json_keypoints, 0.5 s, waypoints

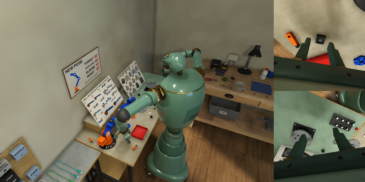R 436 -240 248, 1 1 -100, -89 45 0, 65. L 114 457 50, -4 -18 -98, 98 -19 -1, 43. Base. Camera -744 947 1354, 65 -45 -62, -57 -82 -1
{"right": {"points": [435.3, -241.1, 368.3, 474.0, -259.0, 248.3, 398.1, -220.5, 248.3]}, "left": {"points": [119.0, 478.3, 168.2, 144.9, 451.0, 50.1, 83.3, 462.9, 50.4]}, "base": [0.0, 0.0, 0.000]}

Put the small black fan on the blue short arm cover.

{"right": {"points": [435.5, -241.0, 368.1, 474.2, -259.0, 248.1, 398.3, -220.6, 248.0]}, "left": {"points": [119.6, 468.9, 141.7, 146.4, 442.4, 23.5, 84.7, 453.5, 23.7]}, "base": [0.1, 0.0, 0.000]}
